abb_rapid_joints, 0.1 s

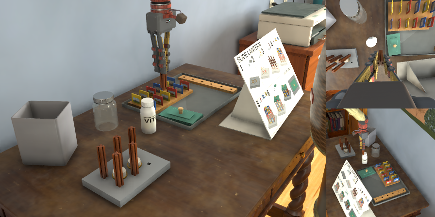R joints -1 31 32 76 0 40 23, 670 6 237, 0 0 -100, -38 -92 0, 15. Torso joints 399. Base. Camera 350 1041 629, 27 -85 -45, -96 -28 -3
MoveAbsJ [-0.5,31.2,31.8,76.5,-0.1,40.4,23.0], vmax, fine, tool0;
g_MoveTo 15.0;
Set_torso [399.2];
Set_base [0.0,0.0,0.0];

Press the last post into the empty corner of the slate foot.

MoveAbsJ [-5.3,31.0,32.0,76.8,0.5,40.1,27.3], vmax, fine, tool0;
g_MoveTo 0.2;
Set_base [-0.1,0.1,0.0];
